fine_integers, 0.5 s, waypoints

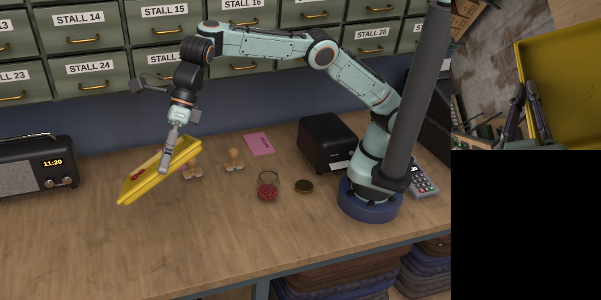R 307 480 356, 0 60 -80, 58 -65 -48, 4. Camera -48 895 782, 39 -70 -60, -87 -49 -1
30748,47957,35628,-24025,-7687,-2600,364

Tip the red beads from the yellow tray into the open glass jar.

24345,40079,40075,-24843,-8960,1669,0
